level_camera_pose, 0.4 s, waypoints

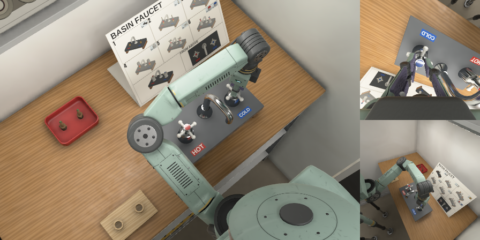R 234 1175 595, 0 100 0, -42 0 -91, 21. Base. Camera 1328, 4 92 38, 100 -5 0
R559794399500600500458500409021 B500500500

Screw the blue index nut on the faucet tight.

R559794399500600500403500475011
